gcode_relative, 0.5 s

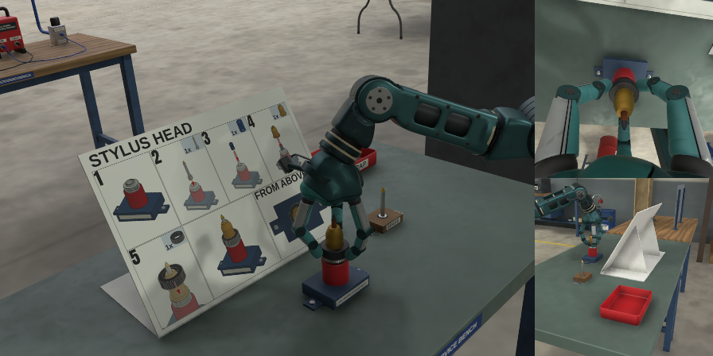R 475 402 946, 0 0 -100, -44 -90 0, 42, tips 0 -28 152, 25 15 152, -26 15 152. Camera -39 997 1448, 67 -60 -43, -69 -71 -8

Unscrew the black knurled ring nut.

G91 G1 X-0.1 Y0.3 Z0.1 A0.1 B0.1 C56.4 S25.5
M100 (thumb) 0.0 -6.1 1.9
M100 (index) 6.9 4.5 3.2
M100 (middle) -6.8 4.5 3.0
